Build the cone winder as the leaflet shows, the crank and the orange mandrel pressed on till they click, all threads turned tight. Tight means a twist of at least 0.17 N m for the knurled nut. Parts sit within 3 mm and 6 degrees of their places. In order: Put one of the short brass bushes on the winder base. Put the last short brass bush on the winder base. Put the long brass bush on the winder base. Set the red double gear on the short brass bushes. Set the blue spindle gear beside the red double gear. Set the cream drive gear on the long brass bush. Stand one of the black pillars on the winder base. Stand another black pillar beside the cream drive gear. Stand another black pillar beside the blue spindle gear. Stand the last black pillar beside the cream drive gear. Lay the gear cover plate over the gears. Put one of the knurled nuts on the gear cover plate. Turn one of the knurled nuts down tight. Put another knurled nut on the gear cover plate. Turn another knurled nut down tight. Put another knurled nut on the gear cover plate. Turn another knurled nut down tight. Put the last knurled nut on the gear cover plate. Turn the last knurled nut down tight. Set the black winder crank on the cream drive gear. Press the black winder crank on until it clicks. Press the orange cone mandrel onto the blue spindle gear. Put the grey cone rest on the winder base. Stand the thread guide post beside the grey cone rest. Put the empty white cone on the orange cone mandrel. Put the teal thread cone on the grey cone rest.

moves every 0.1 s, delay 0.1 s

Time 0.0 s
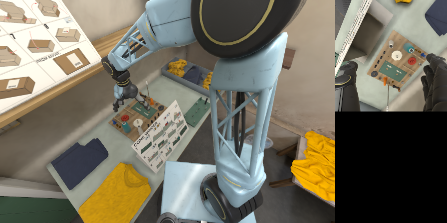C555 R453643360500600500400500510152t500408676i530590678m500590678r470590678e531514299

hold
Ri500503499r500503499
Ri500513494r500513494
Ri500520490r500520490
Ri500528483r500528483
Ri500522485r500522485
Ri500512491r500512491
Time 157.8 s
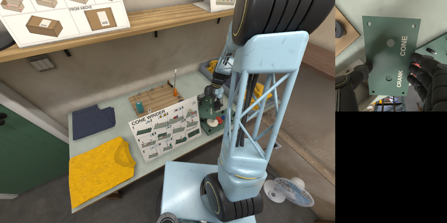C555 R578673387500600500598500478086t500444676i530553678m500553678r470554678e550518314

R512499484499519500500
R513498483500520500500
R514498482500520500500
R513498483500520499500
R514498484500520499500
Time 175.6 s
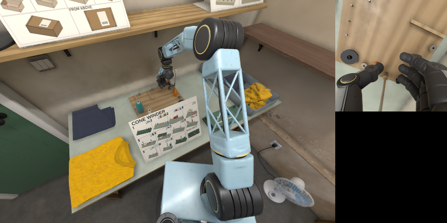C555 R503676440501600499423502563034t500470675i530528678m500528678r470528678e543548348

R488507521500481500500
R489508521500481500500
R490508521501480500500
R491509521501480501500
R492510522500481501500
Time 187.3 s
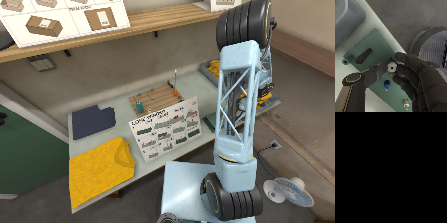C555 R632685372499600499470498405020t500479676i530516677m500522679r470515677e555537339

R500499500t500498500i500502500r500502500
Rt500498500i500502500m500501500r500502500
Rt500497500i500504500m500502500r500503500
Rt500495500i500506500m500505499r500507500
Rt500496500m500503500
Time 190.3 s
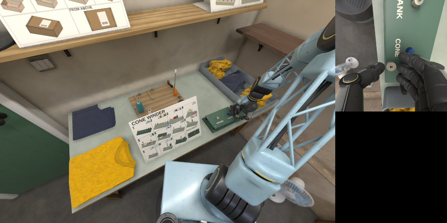C555 R632684371499600502454498589028t500473676i530525678m500525678r470524678e599523308

R501502501500447500500
R500501501500446500500
R501501500500446500500
R500501501500446500500
R499501501500446500500t500501500i500499500
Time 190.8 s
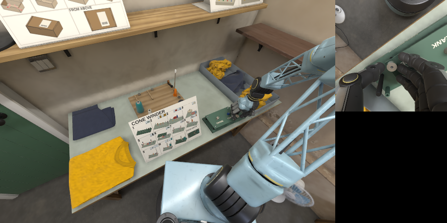C555 R632684372499600500401499512028t500473676i530525678m500525678r470524678e610525303

R500502501501446501500t500505500i500496500m500496500r500496500
R500503500500446501500t500506500i500495500m500495500r500497501
R500502501500457500500t500506500i500495500m500495500r500496500
R500500502501478500500t500501500i500499500m500499500r500499500
Rt500506498i500497499m500496499r500498499
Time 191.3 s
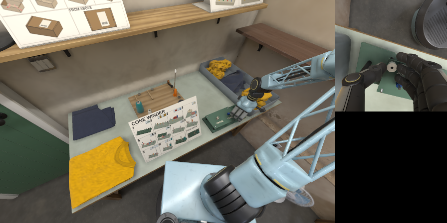C555 R632685372499600499427498432021t500478676i530520678m500523679r470520678e621530297

R501500500500500500500t500513494i500494497m500491496r500494497
Rt500519491i500491496m500488495r500491496
R500500499t500516493
R500500498500512500500t500516493i500494498m500484495r500494498
R499500498500533500500t500516494m500483495
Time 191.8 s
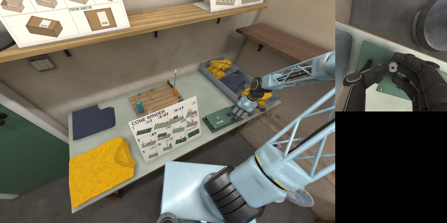C555 R632685372498600499427498432018t500483674i530512674m500524678r470512674e622530297

R499500498500549500500r500498500
R499500498499555500500t500514494i500499500
R498500498499556500500t500512495i500501501m500484495r500501501
R498501498499556500500t500511496i500502501m500485495
R497500498500555500500t500509497i500503502m500486496r500502502
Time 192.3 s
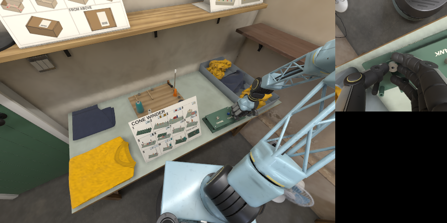C555 R632685372498600500401498513017t500483674i530509674m500524679r470510674e613527302

R497501499500555500500t500508497r500503501
R497501499500555500500t500508497i500502501m500487496
R497501500500556500500t500507498i500502501m500489497
R497501500500555500500t500506498r500502501
R498501500500554500500
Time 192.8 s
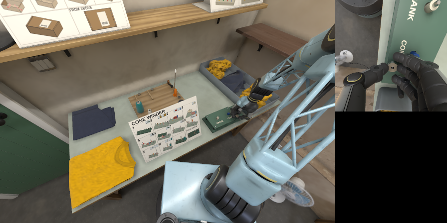C555 R632685371499600502456498590018t500482675i530513676m500523679r470513676e602524308

R498501501500554500500i500501500m500490497
R498501501500553500500t500506498i500501500r500501500
R498501501500553500500t500505498
R499501501500553500500i500501500
R499501502500553500500
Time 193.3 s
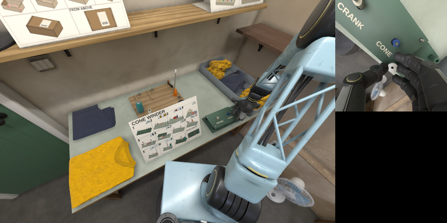C555 R631685371501600502547498588018t500482675i530514677m500523679r470514676e590523314

R499501502500553500500t500508498i500499500m500489497r500499500
R500501502500553500500t500509497
R500501501500553500500i500498499m500489496
R501501502500553500500t500509497r500499500
R501501502499553500500t500508497i500499500
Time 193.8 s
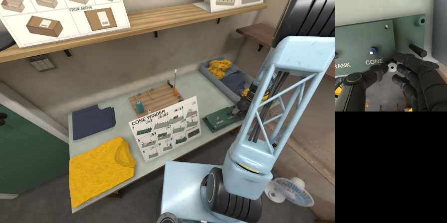C555 R631685371501600501599499514018t500482675i530513676m500523679r470513676e579525321

R501501501499553499500m500489497
R501501501500553499500i500501501
R502501501500553499500t500507498i500501500
R502501500500553500500r500501500
R502501500499553500500t500506498m500490497
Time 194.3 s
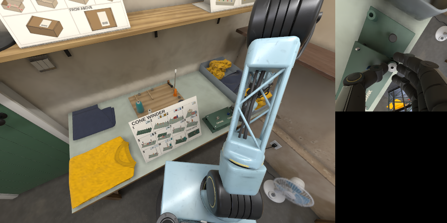C555 R631685372501600499570499429018t500481675i530513676m500522679r470513676e568529329

R502501500499552499500
R502501500499552499500i500501500m500491497
R502501500500553500500
R502501500500547500500t500505498m500494498
R501500499499528500500t500501500i500499500m500498500
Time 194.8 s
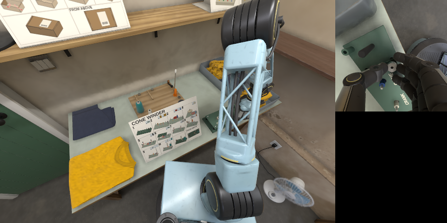C555 R632685372499600499485499401018t500481675i530514676m500522679r470514676e557535337

R501498499t500499500i500499500m500501500
R501499499500502499500t500499500i500501500r500501500
Rt500499500r500502500
R499500500500500500500t500499500i500502500m500501500
Rt500496500i500504500m500504500r500504500
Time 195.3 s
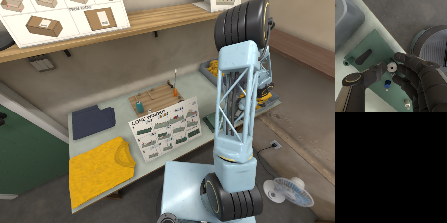C555 R632685372500600499469499405021t500479676i530515676m500523679r470515676e554537339

Rt500494500i500507501r500507501
Ri500508501m500501499r500507501
Rt500497500i500506501m500499499r500506501
R500500500500491500500i500504501
R500499500500471500500m500499500r500502501
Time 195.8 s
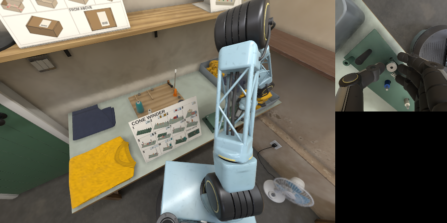C555 R632685372499600499470499405029t500473676i530523677m500526678r470523677e554537339

R499498499500455500500
R499498499500449500500
R499498500500448500500
R500498500501448500500
R499498499501449500500
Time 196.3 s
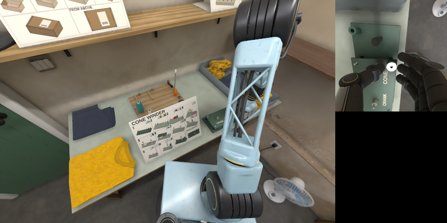C555 R631684372501600498549498413028t500473676i530524678m500525678r470524678e562531333

R499498499500449500500
R499499500500448500500
R500500499500448501500
R501500499500448501500
R500500499500448500500
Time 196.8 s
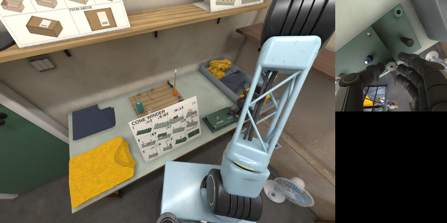C555 R631684372502600500599498488028t500473676i530524678m500525678r470524678e573526324

R500500499500448500500
R500499499501449500500
R500500500501449501500
R501500500500448501500
R501499500500448500500
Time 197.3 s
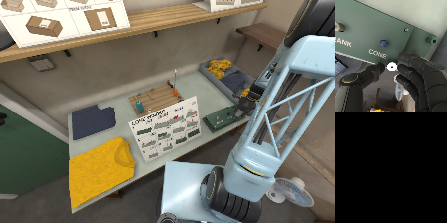C555 R631684372501600502568498573028t500473676i530524678m500525678r470524678e584523317

R501499499500449500500
R501500499500449500500
R501500500500448501500
R501500501500448501500
R501500500501448500500
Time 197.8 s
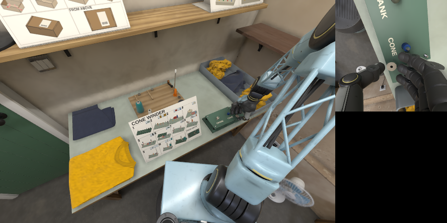C555 R631684371500600501481498598028t500473676i530524678m500525678r470524678e595523310

R500501500501448500500
R500502500500447500500
R501502501500446500500
R500502501500446501500
R500501500500446501500e520506491
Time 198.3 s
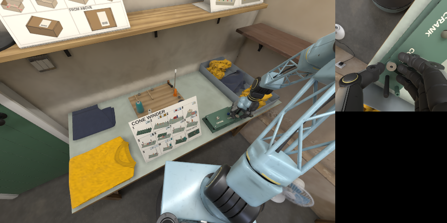C555 R632684372499600501408499540028t500473676i530524678m500525678r470524678e606524304

R500501501500446500500
R500501501501446500500t500502500i500499500m500497500r500498500
R501502501501446500500t500505500i500496500m500494500r500495500
R500503500500449500500r500496501
R500501501500468500500t500505500i500496500m500499500r500495500
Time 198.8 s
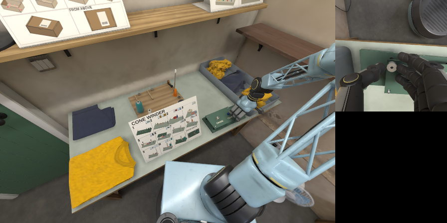C555 R632685372498600499416498446024t500476676i530522678m500523679r470521678e617528299

R501500501500488500500t500501500i500499500m500498499r500499500
Rt500509497i500496499m500492498r500496498
Rt500518492i500492497m500487495r500492496
R501500499500504500500t500522490i500490496m500484495r500490496
R501500498500522500500t500518491
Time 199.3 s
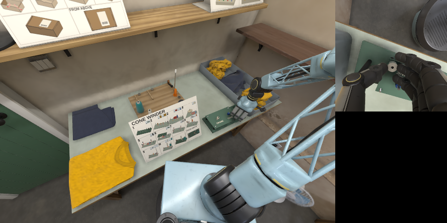C555 R632685372499600499427498431019t500481675i530515676m500523679r470513676e621529298

R500500498500542500500t500516493i500496499m500483494
R499500498500554500500t500513495m500482494
R498501499500556500500t500509498i500500501r500500501
R498502499500556500500t500505499i500502501m500483495r500502501
R498502499499555500500t500502500i500504502m500485496r500504502
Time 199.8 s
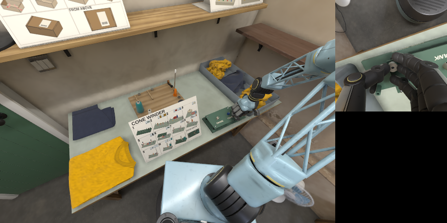C555 R632685372499600501400498503014t500486673i530510675m500523679r470508675e613526301

R498502500499555501500t500499501i500506502m500490497r500505502
R498502500500555501500t500496502i500506502m500492497r500506502
R498503500500556500500m500491497
R498503499500556500500t500499501
R499503499500555500500m500493498
